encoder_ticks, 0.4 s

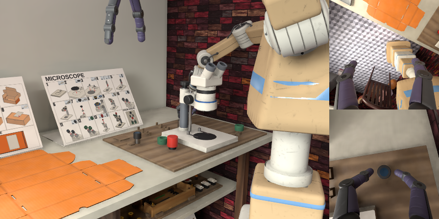R joints 87 59 -121 74 -42 -15 -124, 466 -575 50, 34 -28 -90, -63 -78 0, 49, tips 0 -33 146, 0 32 147. L joints 159 24 -136 97 -79 57 -127, 351 290 438, 0 0 -100, 0 -100 0, 126, tips 0 75 146, 0 -74 147. Torso joints 530. Base. Camera 47 904 452, 33 -91 -24, -94 -34 1
3038,2719,670,2891,1575,1876,632,49,0,-33,146,0,32,147,3858,2324,506,3154,1152,2697,603,126,0,75,146,0,-74,147,530,0,0,2048

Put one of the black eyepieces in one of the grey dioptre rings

3037,2718,670,2891,1578,1875,632,39,0,-28,146,0,27,147,3858,2323,505,3154,1152,2698,603,126,0,75,146,0,-74,147,530,0,0,2048
